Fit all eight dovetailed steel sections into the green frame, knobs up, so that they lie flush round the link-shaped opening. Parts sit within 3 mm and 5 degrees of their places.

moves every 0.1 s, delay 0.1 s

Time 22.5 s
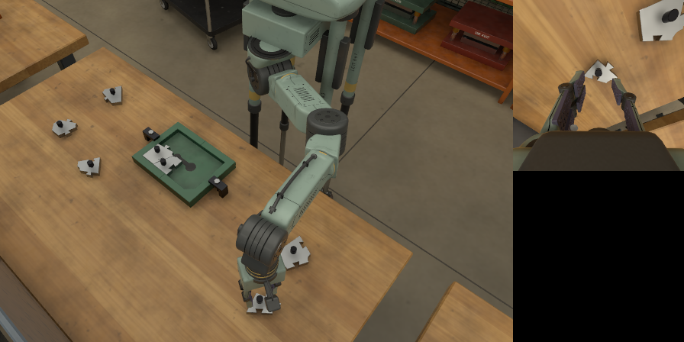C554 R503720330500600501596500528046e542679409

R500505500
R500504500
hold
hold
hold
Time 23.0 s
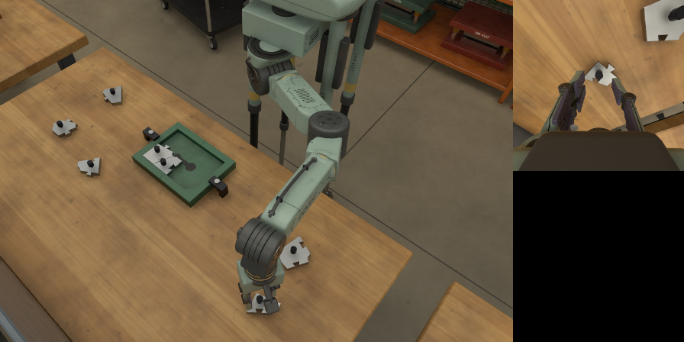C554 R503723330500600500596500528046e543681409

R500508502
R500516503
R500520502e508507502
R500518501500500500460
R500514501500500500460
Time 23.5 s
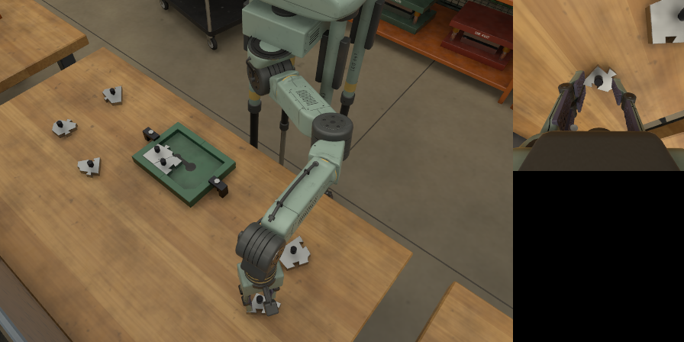C554 R503729331500600500596500528046e545683410

R500509500500500500460
R500504500500500500460
R500501500500500500465
hold
hold
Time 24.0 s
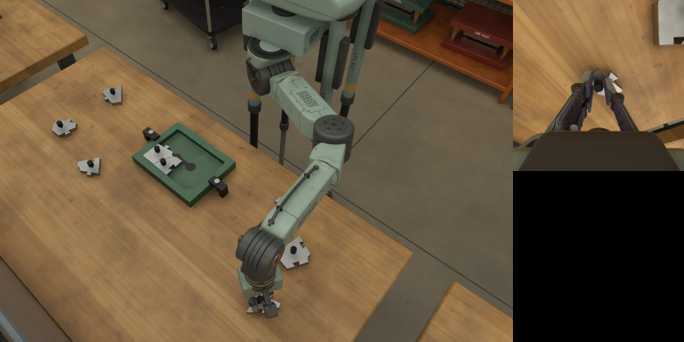C554 R503733331500600500596500528015e546685410

hold
R500488500
R499476501
R496467505500498500500
R493465511500495500500e498480505
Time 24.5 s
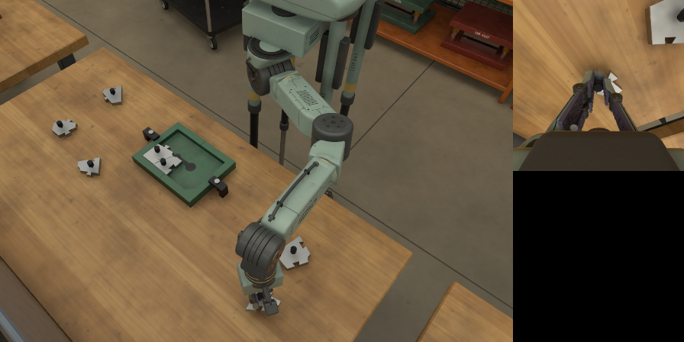C554 R503726332500600500596500528015e545683410

R485471522500490500500e505481508
R478481534500486500500e513485511
R471491544500482500500e516490511
R467497549500479500500e514492510
R465499552501478500500e510491509
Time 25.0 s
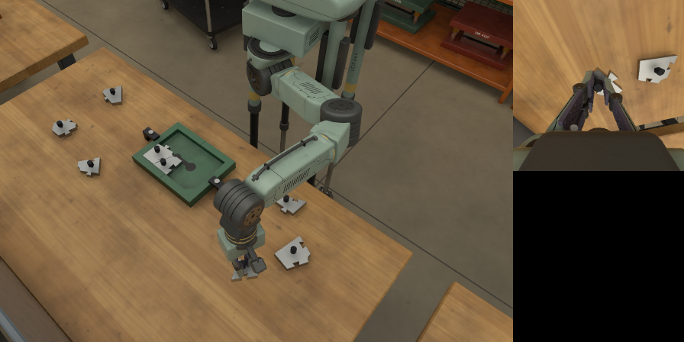C554 R492716348500600499586500551014e549675414

R464500554501478501500e507489508
R465499554501478501500e502487506
R464499554501477500500e498486505
R465500552501477500500e494491501
R464500553501477500500e490498496
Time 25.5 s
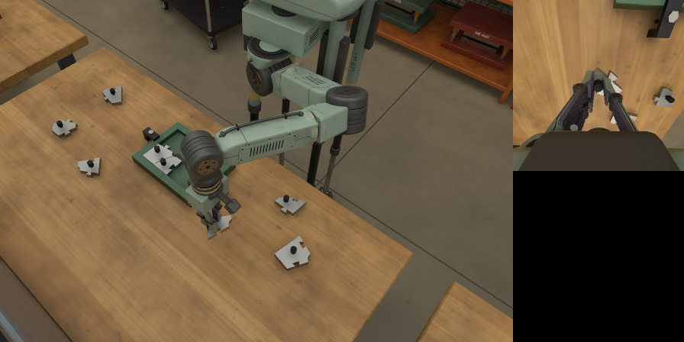C554 R473716377500600499558500582014e552668418

R465499552501478501500e486502492
R464499553501478501500e482502490
R463499554500477500500e477495491
R466499551500478500500e473499489
R469499546501481501500e472502489
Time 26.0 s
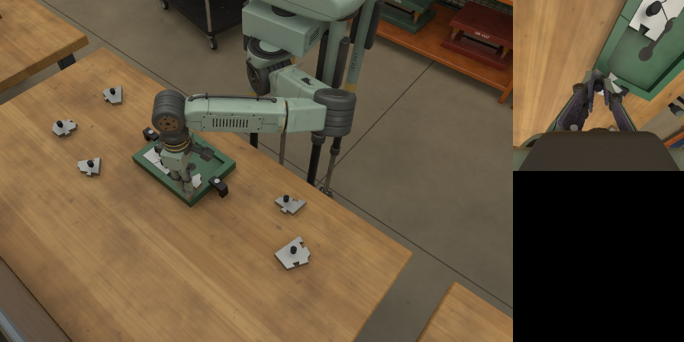C554 R454716405501600499519501598014e544667415

R474500538501484501500e474508488
R482502527501488500500e479507491
R489505516500493500500e488502496
R495510508e495502498
R498514503500499500500e499505497
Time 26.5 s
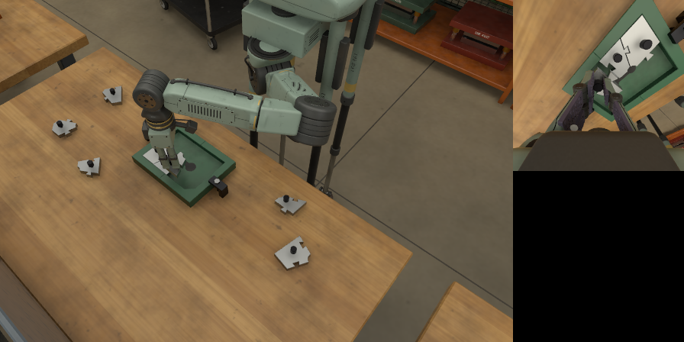C554 R443718421500600499497501600014e532669410

R499513500e501506497
R500510500e501504498
R500506500e502503499
R500503500e501503499
Re501500500
